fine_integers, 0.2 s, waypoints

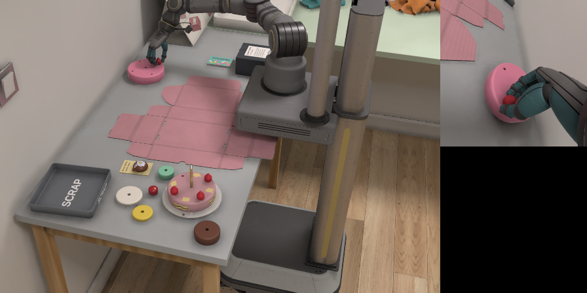R 553 -177 48, 0 0 -100, 57 82 0, 19, tips 13 23 105, 18 54 106, 4 55 105. Base. Camera -126 1564 1120, 19 -76 -62, -97 -25 1
55338,-17741,4849,9291,29998,1,1912,1330,2268,10479,1760,5397,10566,357,5482,10519,0,0,0

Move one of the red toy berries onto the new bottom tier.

55340,-17736,5063,9296,29990,4,2778,1330,1668,10479,1760,6097,10566,357,6082,10519,32,-10,2
